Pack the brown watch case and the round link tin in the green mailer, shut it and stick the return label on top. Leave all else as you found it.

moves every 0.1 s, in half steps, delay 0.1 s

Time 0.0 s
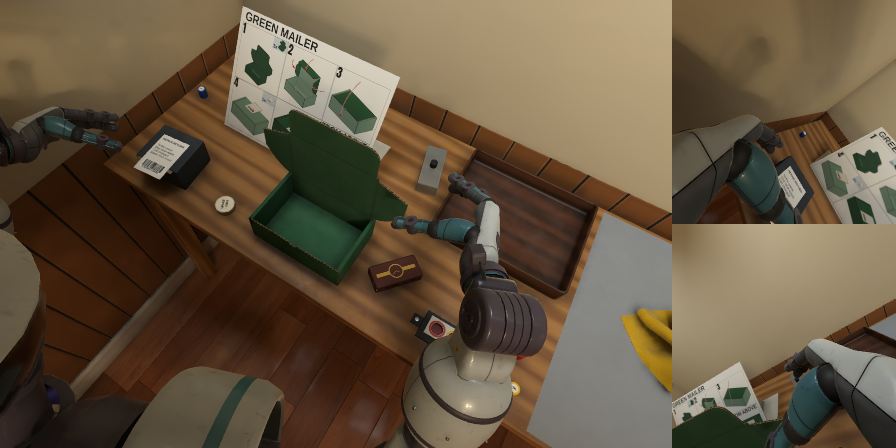C561 R543648341442544569578505562119t521486652i530630654m506630655e527721232 L382664394585546525544464418119t521513652i530370654m506370654e313714286

hold
R500496500e513490482 L500496500
R500484500e536466448 L500484500e496486501
R499470498e549442428 L500470500e494470500
R501458497502500499500e548426428 L500456500e496458500
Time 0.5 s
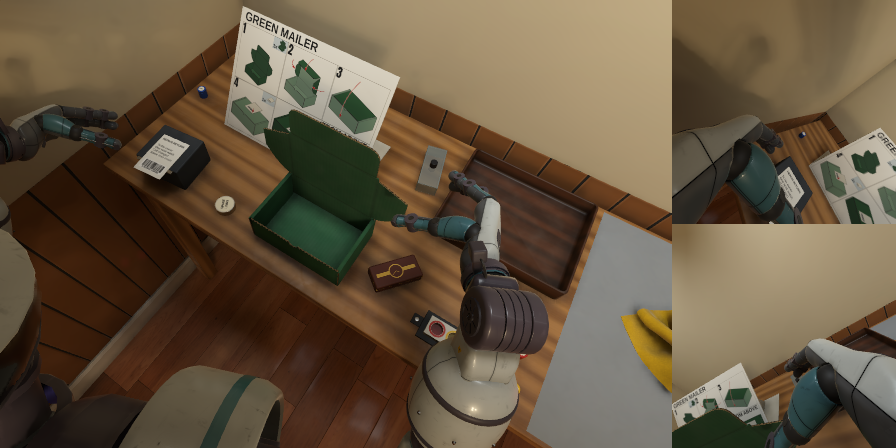C561 R543645342442544569578505562119t521486652i530630654m506630655e530718227 L382661394585546525543464418119t521513652i530370654m506370654e313713286

R500448500e545418438 L500448500502500499500e497452503
R500440500e549414449 L500438500e495448508
R500444500e537424462 L500444500e497450508
R500450500e521434471 L500450500e499452503
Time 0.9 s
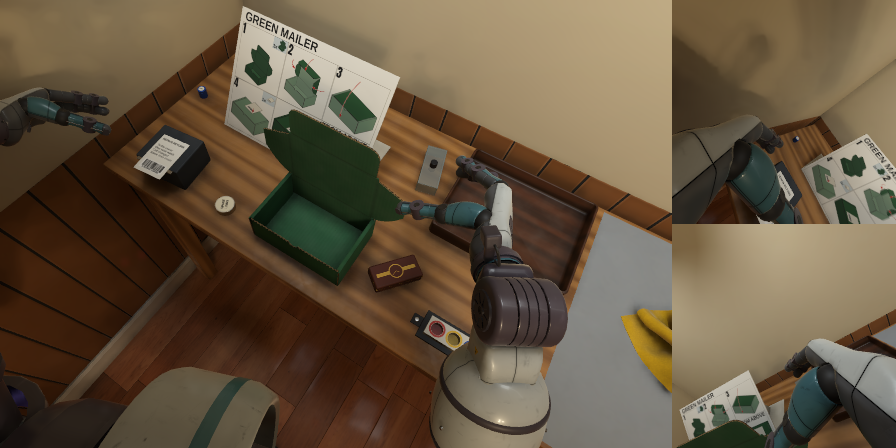C561 R543634341442544569578504562119t521486652i530630654m506630655e541701215 L382650394586545525543464417119t521513652i530370654m506370654e312703287

R500456500e512440474 L500456500e500454496
R499450498502500499500e514436475 L500450500e501450497
R499450498e512436476 L500450500e503450497
R500452500e511438479 L500452500e503450492
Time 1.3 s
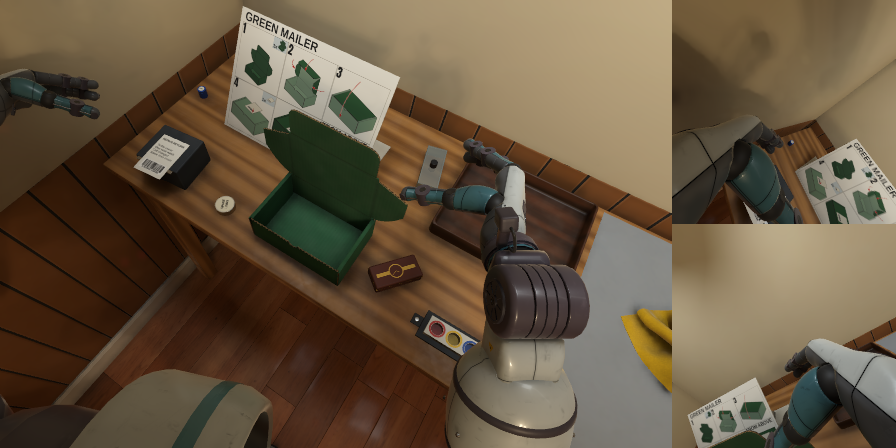C561 R543623341442543569578504563119t521486652i530630654m506630655e546687209 L382639394586545525543464417119t521513652i530370654m506370654e312693288

R500454500e511436479 L500456500502500499500e503450490
R500454500e513436478 L500454500e503452492
R499458498e510438477 L500456500e505452492
R502460499e508438476 L500460500e507452491
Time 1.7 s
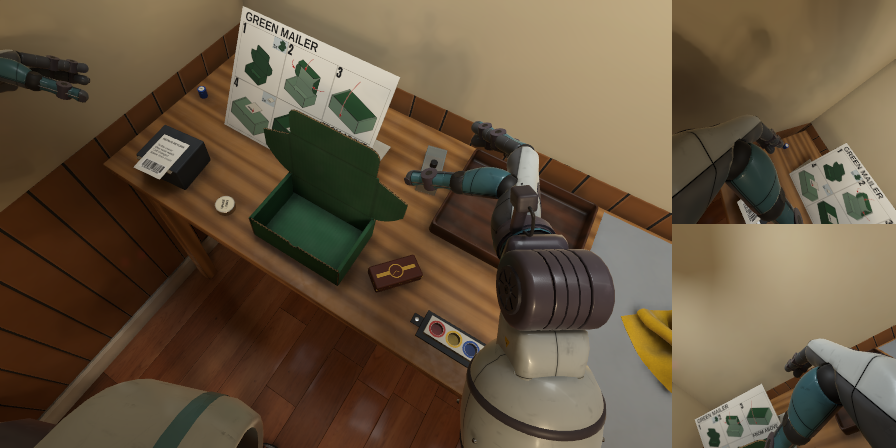C561 R543614341442543569578504563119t521486652i530630654m506630655e548673205 L382629394586544526543465417119t521513652i530370654m506370654e313683286

R502464499e511436472 L499466498499500503500e508452486
R500474500498500501500e510438470 L499476498e508456482
R500488500e509446469 L500490500496500501500e507466478
R501502502496500501500e511462472 L500506500e504484483
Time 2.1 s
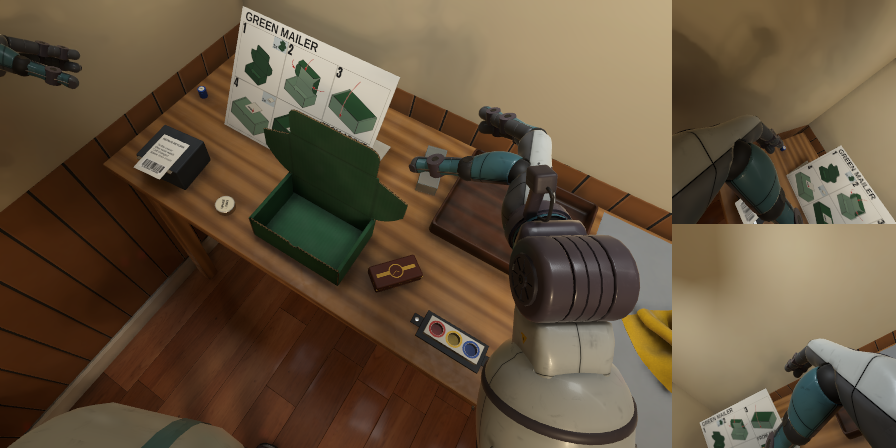C561 R543607341442543569578504563119t521486652i530630654m506630655e551660200 L382623394586545525543465417119t521514652i530370654m506370654e315673283

R501506502e511480485 L500508500
Re507494495
R500494500
hold
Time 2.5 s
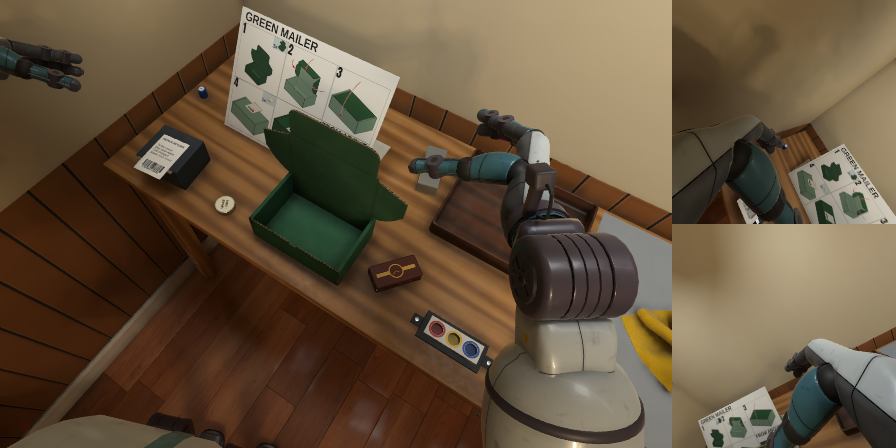C561 R543608341442544568578505563119t521486652i530630654m506630655e552655196 L382624394586546525543464417119t521514652i530370654m506370654e315671280

hold
B500500492
B499501478
B498501460
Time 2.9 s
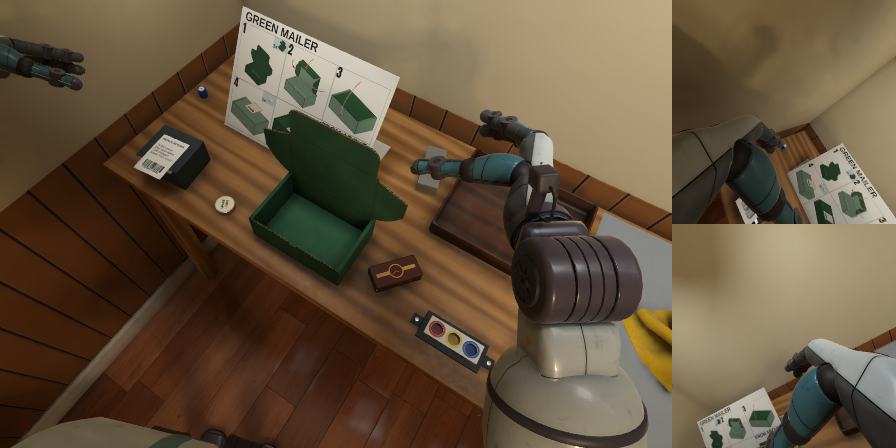C561 R544608340443544569579505561119t521486652i530630654m506630655e552655195 L384624395586546524542464417119t521514652i530370654m506370654e316671281

B497501446
B496501436
B496502431
B496502430
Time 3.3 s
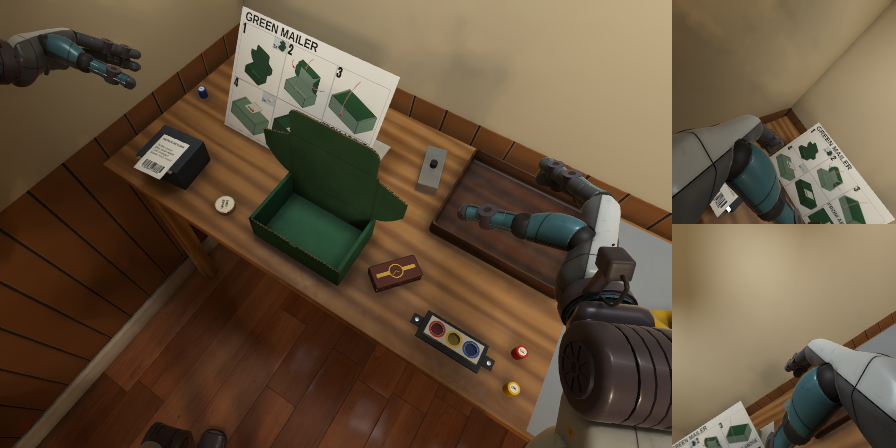C561 R561608316455544578588505548119t521486652i530630654m506630655e546655175 L411624397588546509528464411119t521514652i530370654m506370654e324671295

B496502435
B497501444
B498501457
B499501473
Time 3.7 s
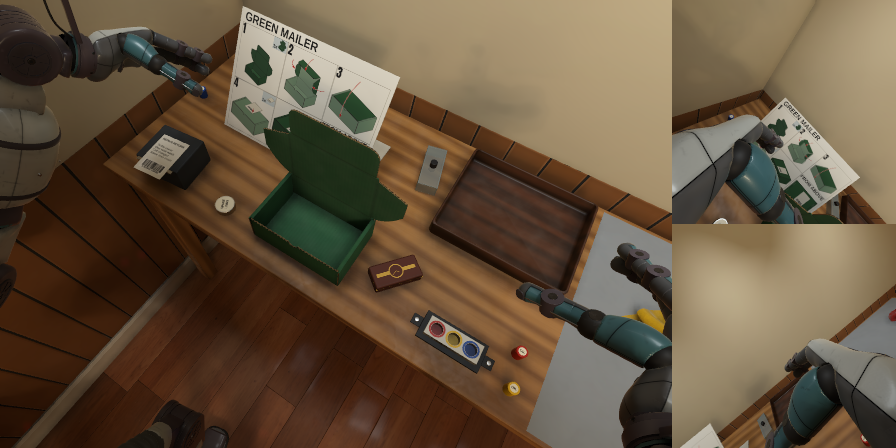C561 R573608288470544585595505531119t521486652i530630654m506630655e533655151 L441624394589546493512464408119t521514652i530370654m506370654e338671310

hold
hold
hold
hold
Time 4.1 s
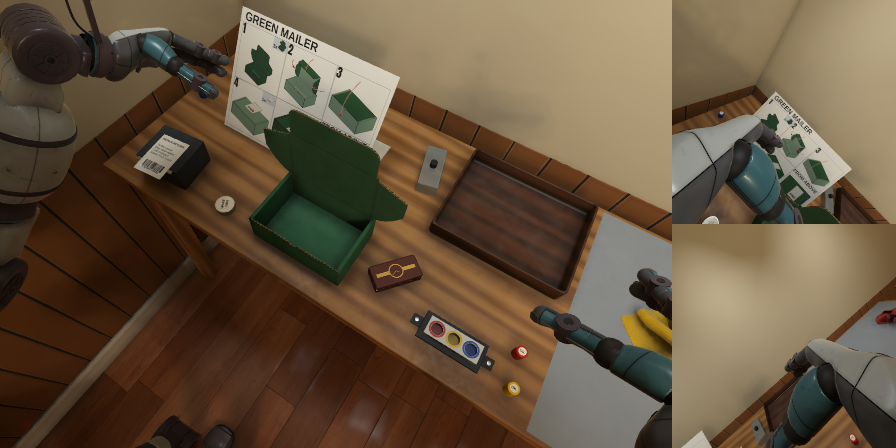C561 R575608284472544585596505529119t521486652i530630654m506630655e529655145 L446624393588546491509464407119t521514652i530370654m506370654e341671313

hold
hold
R500500500 L500500500i499500500m500503500
Li497500500m500524497
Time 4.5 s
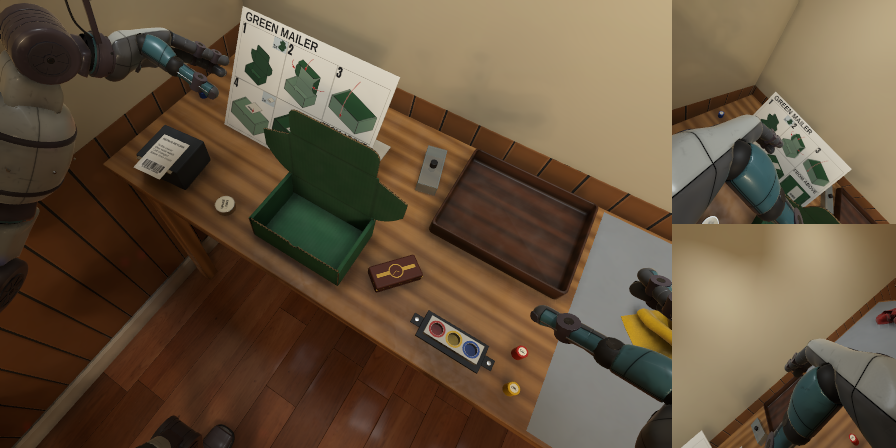C561 R575608283472544585596505529119t521486652i530630654m506630655e529655145 L446624393589546491509464407119t521514652i530370654m506370654e341671313

Li494500500m501558479
Li493500499m502567450
Lm502545446
Lm502516463
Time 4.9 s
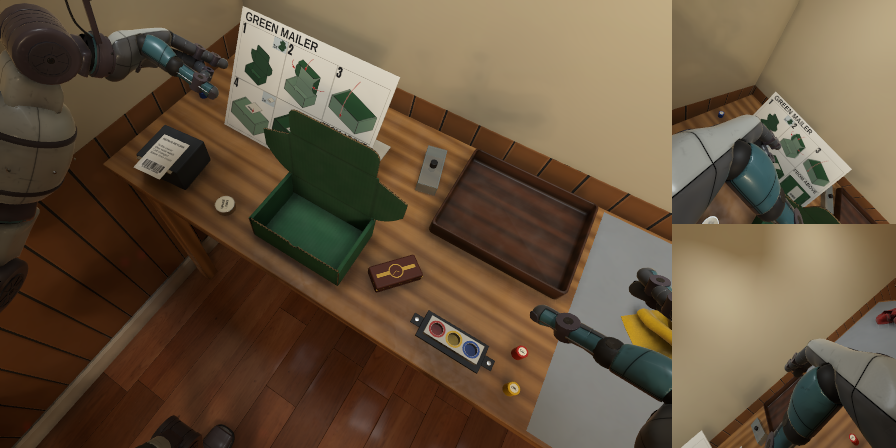C561 R575608283472544585596505529119t521486652i530630654m506630655e529655145 L446624393589546491509464407088t521514652i523373654m507439618e341671313

Lm501503486
Lm500501496
hold
Ri499500500m500497500 Lm500500499
Ri497500500m500476497
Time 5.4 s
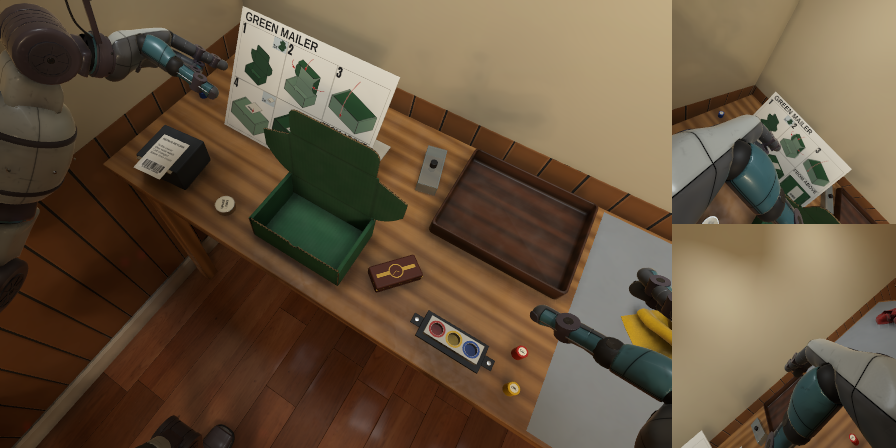C561 R575608283472544585596505529119t521486652i530630654m506630655e529655145 L446624393589546491509464407083t521514652i522374654m508446594e341671313

Ri494500500m501442479
Ri493500499m502433450
Rm502455446
Rm502484463
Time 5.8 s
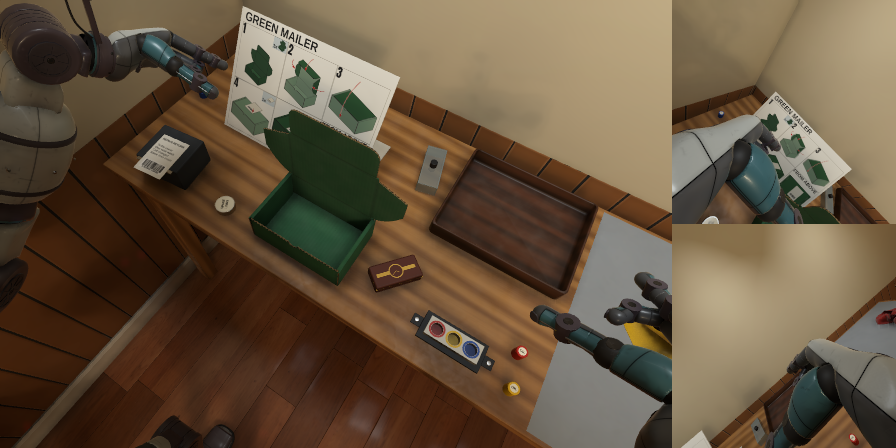C561 R575608283472544585596505529088t521486652i523627654m507562618e529655145 L446624393589546491509464407084t521514652i522374654m508446593e341671313

Rm501497486
Rm500499496
Rt500501500i499499500 Lt500499500i500501500
R494516505508498506500t500504501i500495500m500500499 L489526494505508506500t500496501i500505500
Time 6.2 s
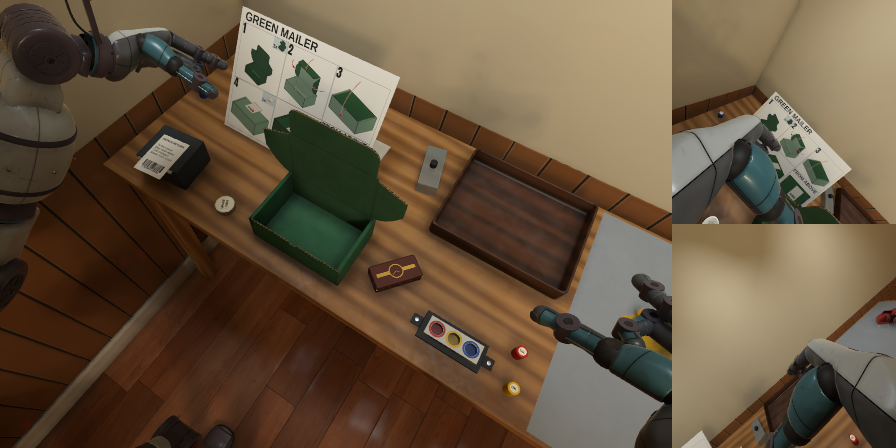C561 R575608283472544585596505529083t521486652i522625654m508554594e529655145 L446624393589546491509464407083t521514652i522375654m508446593e341671313

R487538509522496515500t500507501i500493500 L474564486515516513500t500493501i500507500
R481554512532496519500t500509501i500493499 L461590479521520519500t499491501i499506499
R480552513536496521500t500510501i500494499 L461592473523518522500t500490500i500506498
R480552513535498522500t500510500i500493499 L467590471525512523500t500490500i500507499
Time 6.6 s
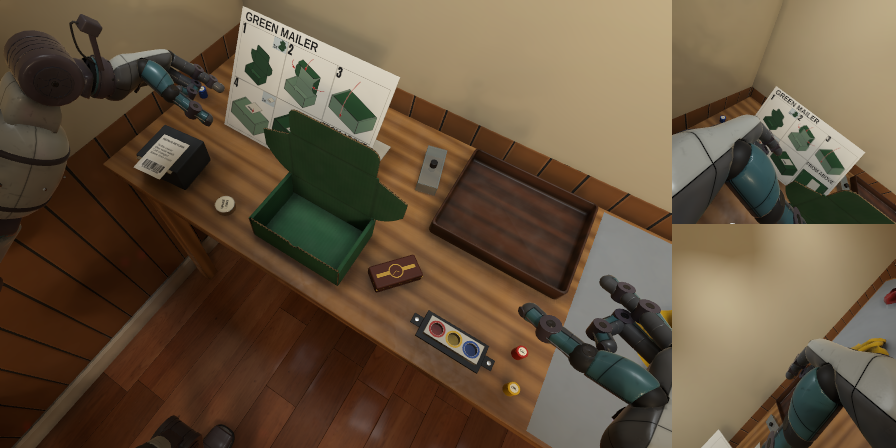C561 R572615286466527590594510532068t522495653i522614655m508554593e518663147 L440638390582556487502475403069t521505653i522386655m508446593e332671306

R484552512533500524500t500511500i500496500 L474594469523508525500t500490500i500508500
R485550514532502525500t500510500i500496500 L478596468522504529500t500489500
R482546516532502525500t500504500i500497500e414544534 L483598467519502532500t500495500i500505500
R481542518530500526500t500499500i500499500e420538534 L488598467516500532500t500496500
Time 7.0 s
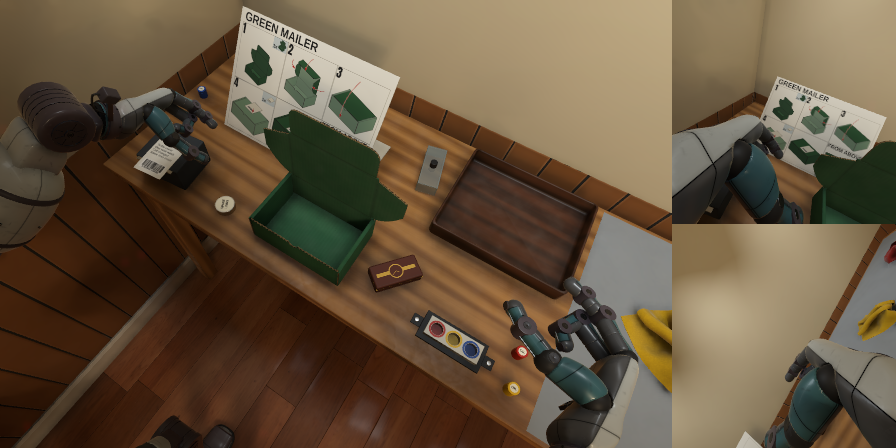C561 R568625289464499593592518536053t522508653i522608655m508554593e499674151 L434658384568573494500491400052t521492653i522394655m508446593e321671293

R481540518527500529500t500508500i500490500m500500498 L495598469513498534500t500499500i500501500
R481538518526500531500t500501500i500499500m500500499 L501596469509496536500t500490500i500509500m500500498
R484542518526500531500t500505500i500495500 L504598469504496537500t500498500i500501500m500500499
R484538515526498531500t500498500i500504500m500500501 L505570476501496527500t500499500m500500501
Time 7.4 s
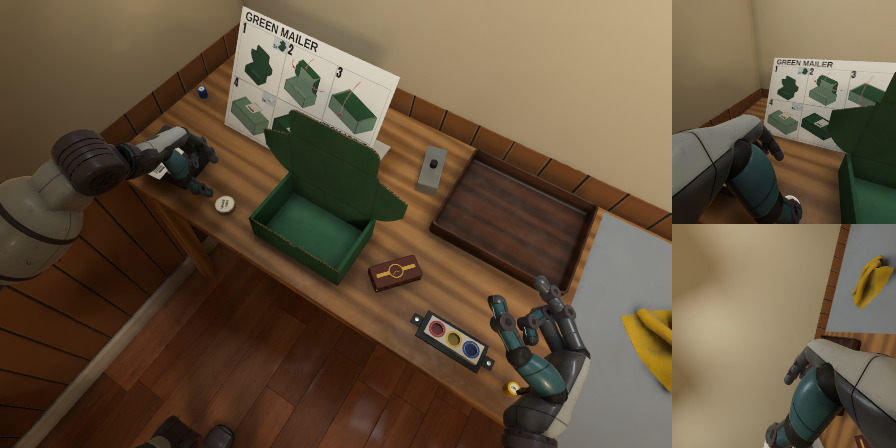C561 R564632292467473591587530540047t522511654i522603655m508554592e483681158 L432679377549587501503500400043t521486653i522400655m508446592e319673285

R484534515523498530500e450514525 L505530490500498514500m500500501
R483532514522498532500e470504500 L500504500
R484532509523498533500e485496481
R486532505523498533500e489494480
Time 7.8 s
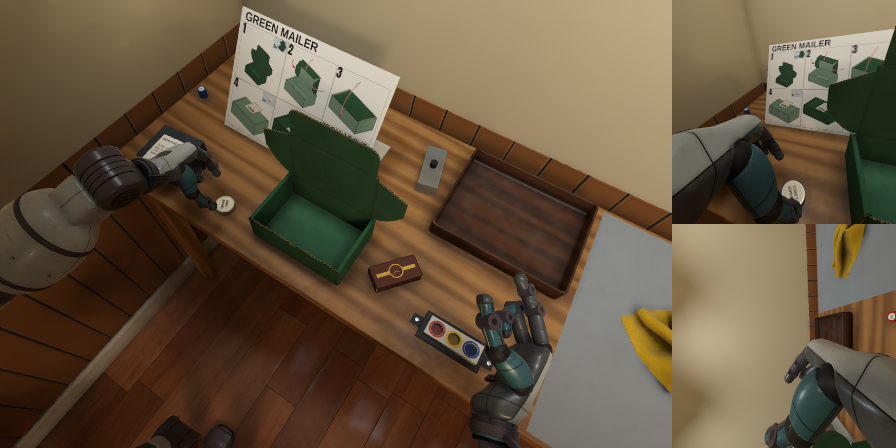C561 R561638295475452584578541547049t522510654i522606655m508554593e473684162 L433686376540592502504500400045t522487653i522397655m508446593e322674284

R489530505522498532500e483498491
R489532505522498532500e476500501
R489532505522500532500e469504507
R490528504522500532500e455508523
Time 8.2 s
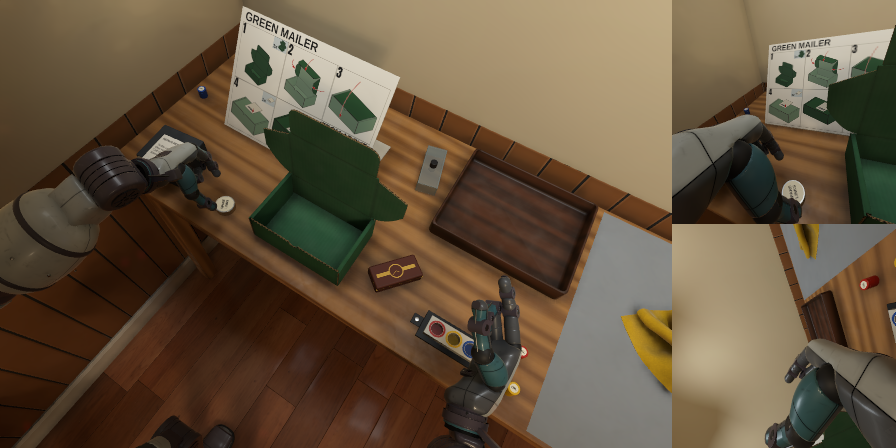C561 R559644295487434574566550556050t522510654i522606655m508554593e469683159 L433686375540592502504500400045t522487653i522397655m508446593e322674284

R491528503522500532500e442512535
R490526504523500533500
R491528505521500535500
R493524507520498533500
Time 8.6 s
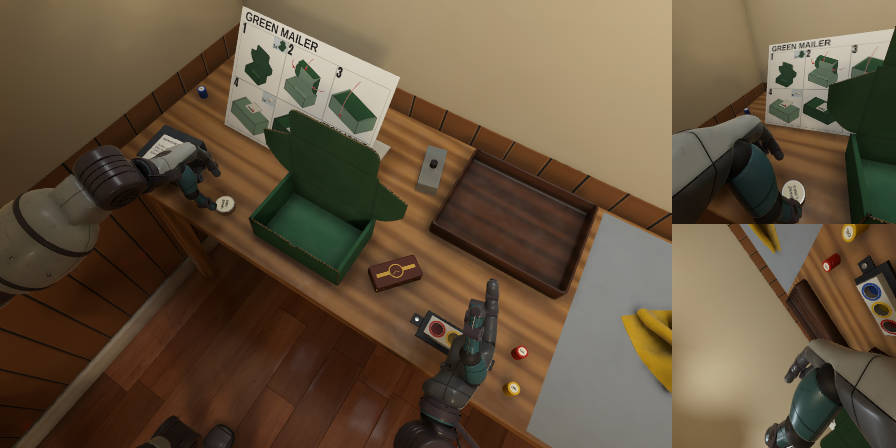C561 R557649296505422563554555564050t522510654i522606655m508554593e458685166 L433686375540592502504500400045t522487653i522397655m508446593e322674284

R494522508520498533500
R494522508520498533500
R494520511519498535500e473500517
R494520511519496535500e492500500
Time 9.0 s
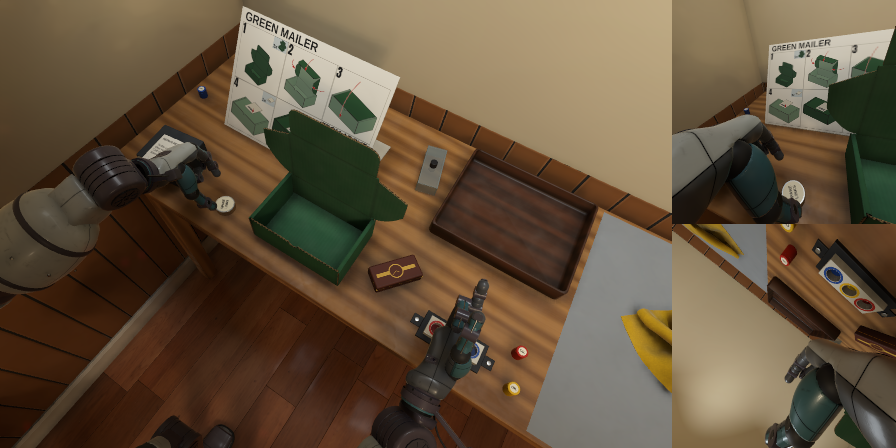C561 R557654297524418551539557573050t522510654i522606655m508554593e448686174 L433686376540591502504500400045t522487653i522397655m508446593e322674284

R495520513516496534500
R495522513516496534500
R495516513516494534500
R494518511516494537500e505496487
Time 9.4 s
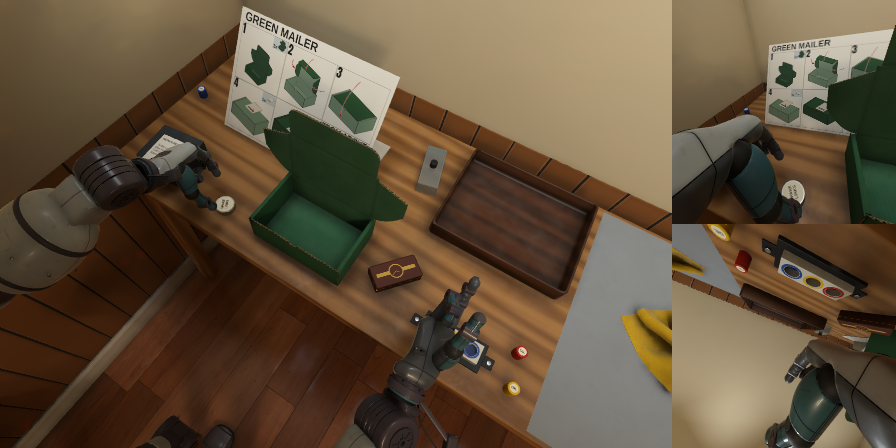C561 R557658299544421542523555580050t522510654i522606655m508554593e445686175 L433686375540591502504500400045t522487653i522397655m508446593e322674284

R494518508514494536500e506496483
R493520510514494536500e499498490
R491522508513494537500e496498493
R490518510513496537500e496498493
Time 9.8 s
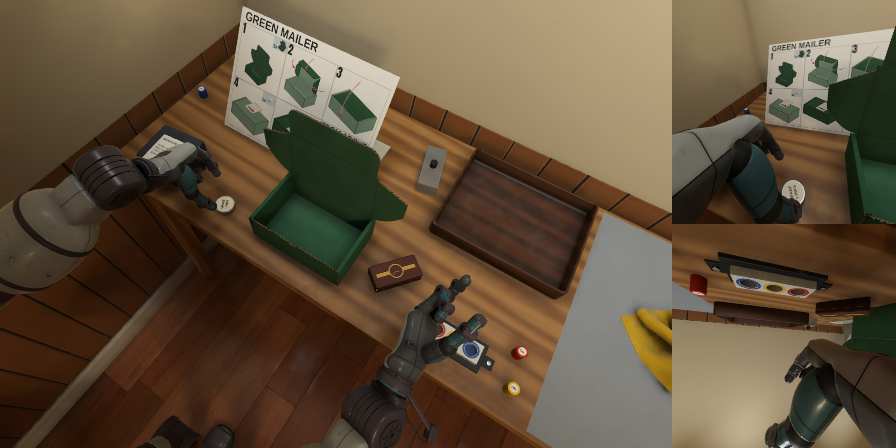C561 R556663301562431536505550587050t522510654i522606655m508554593e445686173 L433686375540592501504500400045t522487653i522397655m508446593e322674284

R490518510513496537500
R488522511513494537500
R488520511513494537500
R487520512512496536500
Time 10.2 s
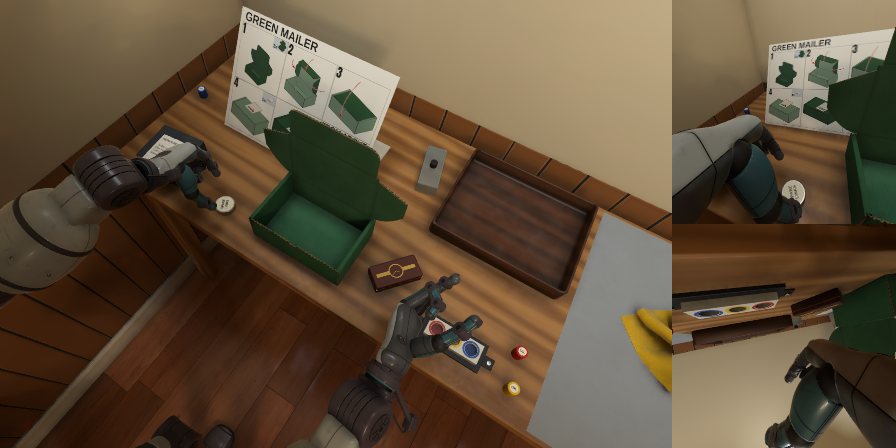C561 R554668303578447533490541591050t522510654i522606655m508554593e444685172 L433686376540591502504500400045t522487653i522397655m508446593e322674284

R485520516510496537500
R485520519509496538500
R485518522507498540500
R485518522506498538500
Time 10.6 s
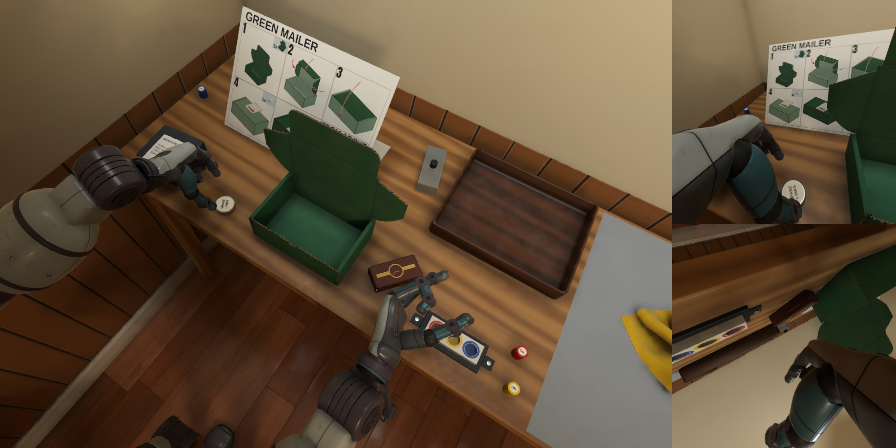C561 R552673306589468531478530593050t522510654i522606655m508554593e444685172 L433686376540591502504500400045t522487653i522397655m508446593e322674284

R486518524503498538500
R488516525502498540500
R488512525500498541500
R488510522499500540500e528508518
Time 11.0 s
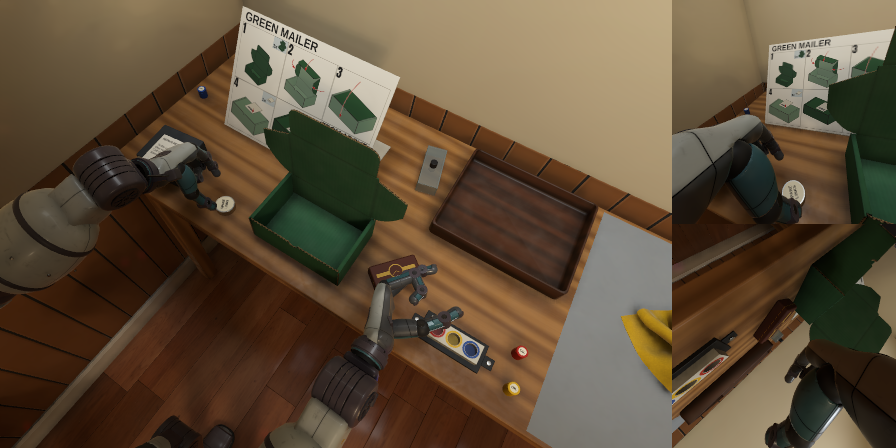C561 R549678311595493531471520593050t522510654i522606655m508554593e445686175 L433686376540591502504500400045t522487653i522397655m508446593e322674284

R488508522496500539500e541508514
R487506521496500539500e559508510
R487502521497500541500e575506507
R485504519497500541500e585504506
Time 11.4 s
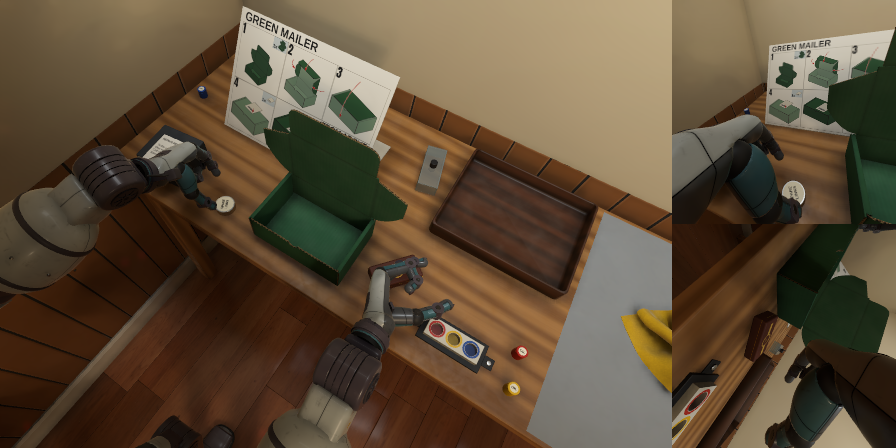C561 R546681315593521531466514593050t522510654i522606655m508554593e453688178 L433686376540591502504500400045t522487653i522397655m508446593e322674284

R485498519496502539500e592502510
R485502519494502541500e597500513
R485502519494502541500e601496518
R487500521494502541500e597492522
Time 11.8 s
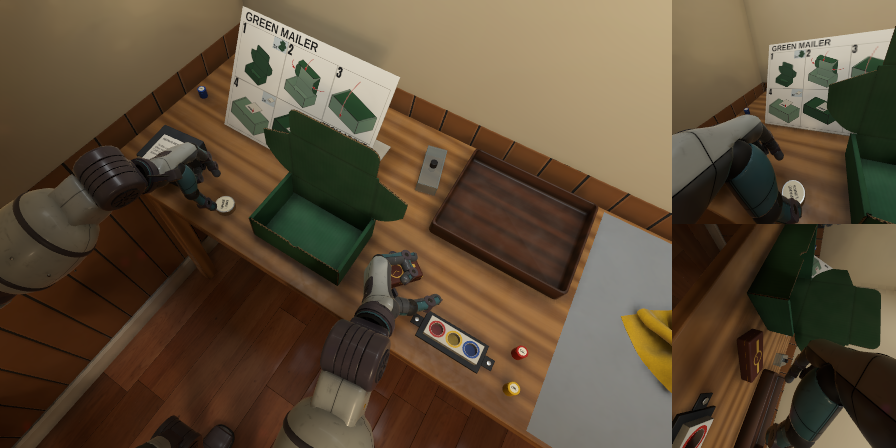C561 R542682319584547528465507593050t522510654i522606655m508554593e471688180 L433686375540592502504500400045t522487653i522397655m508446593e322674284

R485502522493502539500e568494538
R486502524493504539500e542498551
R485506525492504541500e538498555
R485504528492504541500e538496558
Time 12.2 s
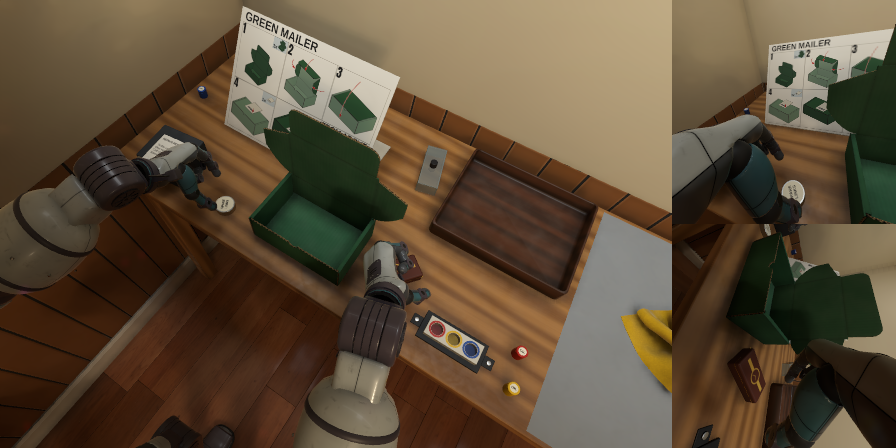C561 R539684323568570523467502594050t522510654i522606655m508554593e485687187 L433686375540592502504500400045t522487653i522397655m508446593e322674284

R485506531490502539500e556490551
R483506532489502538500e555488553
R485504531489502538500
R488500522492502529500
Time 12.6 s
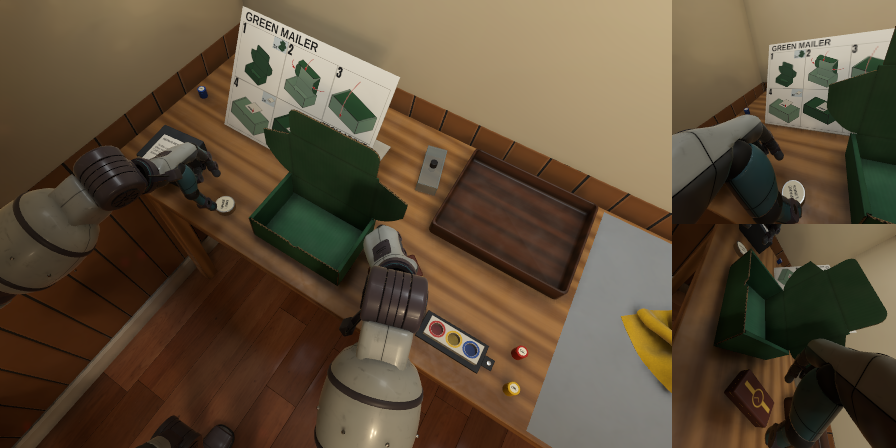C561 R534686329547587515469500595050t522510654i522606655m508554593e495686198 L433686375540592502504500400045t522487653i522397655m508446593e322674284

hold
hold
hold
R504528502 L506526500
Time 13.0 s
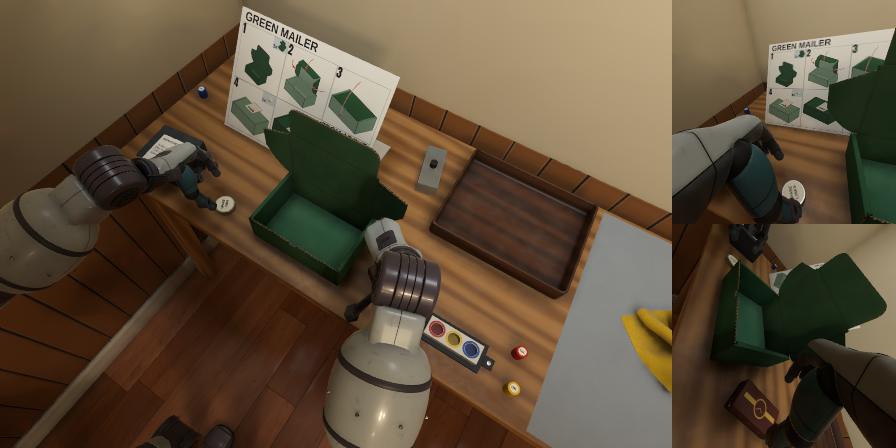C561 R533686331539591512470500595050t522510654i522606655m508554593e496685205 L433686376540591502504500400045t522487653i522397655m508446593e322674284

R510558505t500501500i500499500 L510554502t500498500i500502500
R513576505 L511570500t500496500i500503500e505508476
R511566506t500508500i500492500m500500499 L511562500t500489500i500510500m500500497e505508479
R504556502t500501500i500499500m500500501 L506552500t500499500i500501500m500500501e503506480
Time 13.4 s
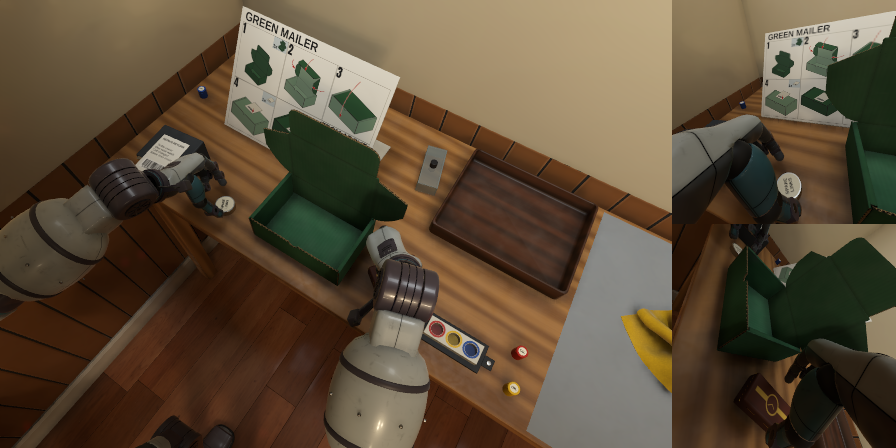C561 R535697332539591512470500595048t522511654i522605655m508554593e495686202 L435696376540592501504500400042t522484653i522400655m508446593e323675281

R501546499t500503500i500497500m500499500 L503544497m500500501e501506483
R500522500t500498500i500502500m500500501 L500522500
hold
Li499499500
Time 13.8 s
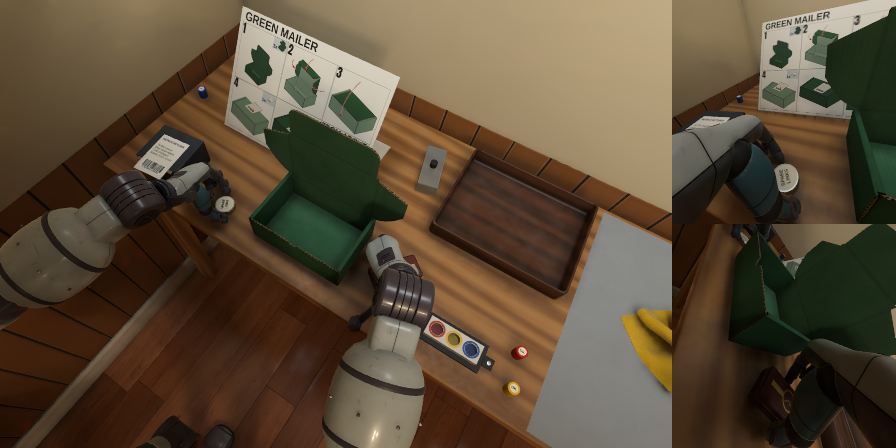C561 R535705331539591512470500595044t522514654i522602655m508554593e493686199 L435703376541591502504500400039t522483653i522401655m508446593e323676278

R501500501 Lt499502500
hold
Lt498502500
Lt498503500i499498500
R500498503
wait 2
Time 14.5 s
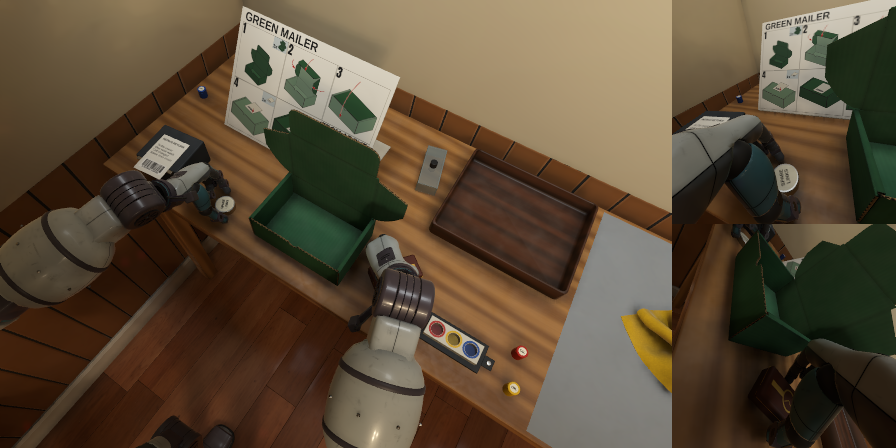C561 R535705332539591513470500595045t522513654i522603655m508554593e493686199 L435703376541591502504500400039t522483653i522401655m508446593e323676278

Li498498500
Lt497504500
L500504500i498497500
L499500499
Rt500503500i500497500 L497498500t499497500i500503500
Rt500507500i500494500 L499498501t500492500i501508500
Rt499510500i500491500 Lt501488500i501512500
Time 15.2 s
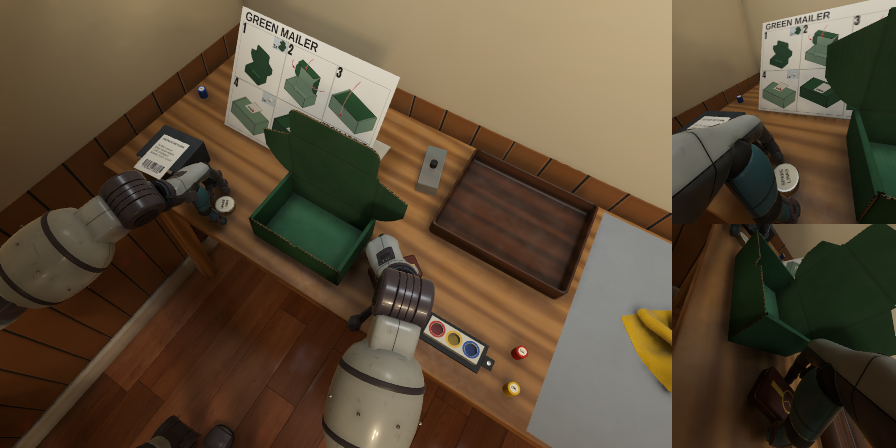C561 R535705332539591513470500595043t522514654i522601655m508554593e493686199 L435703376540591502504500400040t520484653i521401655m508446593e323676278

Rt499505500i500490500 Lt501489500i502512500
Rt500496500i501489500 Lt500490500i501510500
Rt500504499i500495499m500500499 Lt501500500i500503500
Rt501514498i501491498m500500496 Lt501492498i501510498m500500497
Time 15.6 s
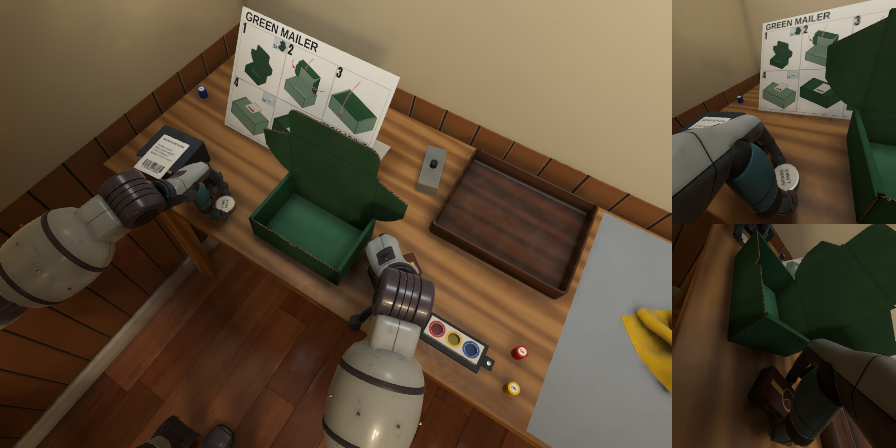C561 R535705332539591513470500595034t521518654i522590655m508554593e493686200 L435702376540591502504500400026t521474654i522410655m508446593e323676278

Rt502524496i502486497 Lt502484496i503518495m500501496
R500488500t501523496i502483496m500500496 L500488500t502480496i503520495m500500496
R500466500500498500500t501523496i503479496m500500496 L501464499t502478495i503521495m500500496
R496442498500496500500m500500496e516494515 L510444493501498504500m500500496
